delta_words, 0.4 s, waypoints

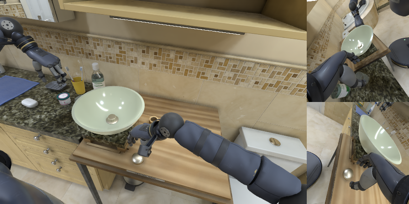R -19 499 330, 0 100 0, -80 0 60, 64, tips 15 7 124, 21 86 125, 4 86 125, -13 86 122, -27 89 109. L -412 352 548, 0 100 0, -98 0 19, 65, tips 15 -7 125, 24 -86 126, 6 -87 126, -10 -40 66, -21 -39 60. Camera 1481, 5 62 78, 100 -7 0

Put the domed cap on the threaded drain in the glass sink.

R left 9 down 29 away 4 ccw 6 open 1t500500500i500500500m500500500r500500500l500500500 L left 18 up 5 away 4 tipaway 0t501500500i500500500m499500500r500499499l500500500
